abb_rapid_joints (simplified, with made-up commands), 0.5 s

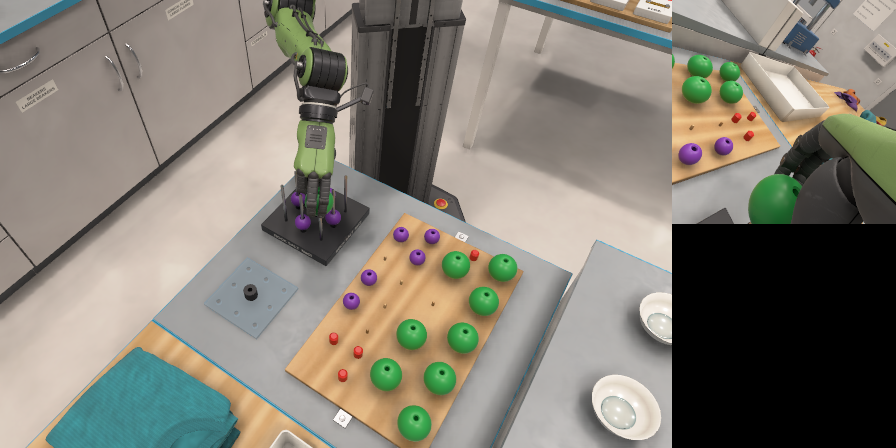R joints -12 21 118 -62 22, 445 -280 130, 15 -12 -98, 97 -18 17, 44, tips 15 18 124, 24 78 125, 6 76 125, -10 43 56. Torso joints 844. Base. Camera 1062 -321 843, -61 7 -79, 12 99 0
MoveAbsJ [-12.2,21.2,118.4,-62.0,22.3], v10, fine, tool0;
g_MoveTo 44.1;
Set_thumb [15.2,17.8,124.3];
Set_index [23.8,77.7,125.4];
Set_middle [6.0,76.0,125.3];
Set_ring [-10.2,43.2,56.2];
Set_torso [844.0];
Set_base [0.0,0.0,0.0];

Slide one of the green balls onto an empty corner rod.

MoveAbsJ [-13.3,18.3,106.2,-47.8,17.9], v150, fine, tool0;
g_MoveTo 29.3;
Set_thumb [14.5,30.9,122.3];
Set_index [23.8,70.8,124.4];
Set_middle [6.1,70.0,124.3];
Set_ring [-10.2,42.4,56.7];
